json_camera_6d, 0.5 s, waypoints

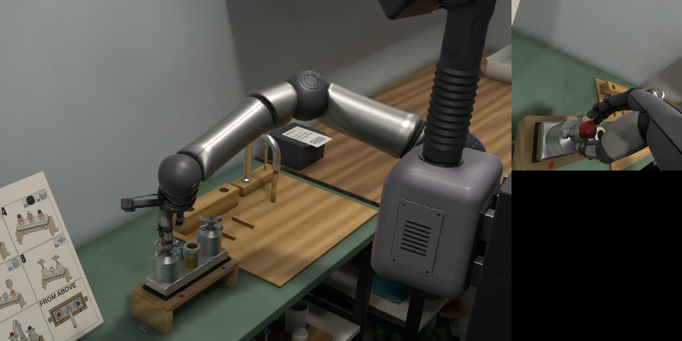R -160 122 1427, -6 89 44, -16 -45 88, 30, tips 12 18 105, 20 60 105, 7 61 105, -8 35 51. Base. Camera 928, 7 -89 -45
{"arm": {"position": [-0.160, 0.122, 1.427], "rotation": [-0.985, 0.017, -0.170, -0.159, -0.448, 0.880], "gripper": 0.030, "thumb": [0.012, 0.018, 0.105], "index": [0.020, 0.060, 0.105], "middle": [0.007, 0.061, 0.105], "ring": [-0.008, 0.035, 0.051]}, "base": [0.000, 0.000, 0.000]}

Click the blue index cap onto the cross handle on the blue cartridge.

{"arm": {"position": [-0.155, 0.085, 1.437], "rotation": [-0.988, 0.006, -0.152, -0.139, -0.451, 0.882], "gripper": 0.031, "thumb": [0.012, 0.017, 0.105], "index": [0.020, 0.061, 0.105], "middle": [0.005, 0.061, 0.105], "ring": [-0.008, 0.034, 0.055]}, "base": [0.000, 0.000, 0.000]}
